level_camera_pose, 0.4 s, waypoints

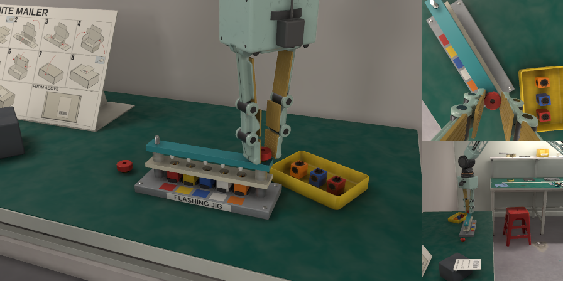R 81 305 643, 0 100 0, 87 0 50, 28. Camera 416, 0 42 91, 100 1 0
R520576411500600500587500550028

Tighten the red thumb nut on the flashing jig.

R520576411500600500595500530017
